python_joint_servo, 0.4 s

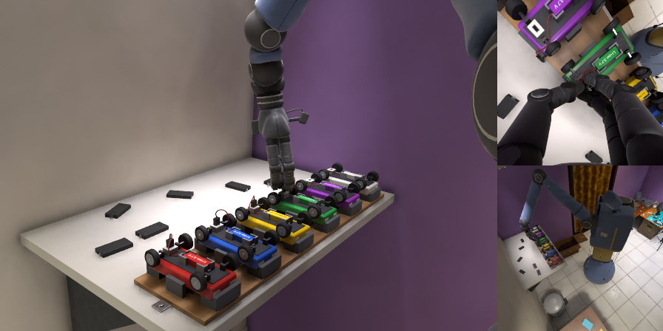R joints -2 136 -60 113 -31 32 3, 244 -838 887, -17 8 -98, -8 99 10, 0, tips 0 -4 174, 15 14 179, -15 3 175. Torso joints 587. Base. Camera 356 109 1231, -4 -95 -31, -100 3 3
arm.servo_j([-0.028, 2.380, -1.045, 1.965, -0.539, 0.556, 0.056])
arm.gripper.move(0.000)
arm.move_thumb(0.000, -0.004, 0.174)
arm.move_index(0.015, 0.014, 0.179)
arm.move_middle(-0.015, 0.003, 0.175)
torso.move(0.587)
base.move(0.000, 0.000, 0.000)

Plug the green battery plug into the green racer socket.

arm.servo_j([-0.029, 2.366, -1.047, 1.965, -0.535, 0.541, 0.058])
arm.move_thumb(0.000, 0.024, 0.156)
arm.move_index(0.015, -0.017, 0.164)
arm.move_middle(-0.015, -0.016, 0.165)
